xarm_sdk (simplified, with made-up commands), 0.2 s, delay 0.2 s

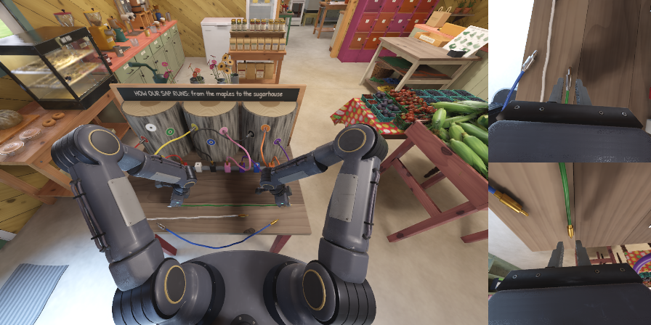R 407 -208 55, 0 -50 -87, 100 -1 0, 23. L 408 336 55, -4 50 -87, 100 7 0, 23. Base. Head 0 50. Camera 51 0 772, 64 0 -77, 0 -100 0
right.set_servo_cartesian([407.5, -208.4, 54.7, 179.9, 29.7, 89.5])
right.set_gripper_position(179)
left.set_servo_cartesian([407.9, 335.6, 55.3, -179.9, -29.8, 93.9])
left.set_gripper_position(177)
base.move(0.0, 0.0, 0.0)
head.move(0.0, 49.9)

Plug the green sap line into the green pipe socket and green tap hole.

right.set_servo_cartesian([410.6, -207.9, 32.8, 180.0, 29.8, 90.0])
left.set_servo_cartesian([407.0, 337.0, 33.2, -179.8, -29.8, 93.3])
base.move(-0.1, 0.0, 0.0)
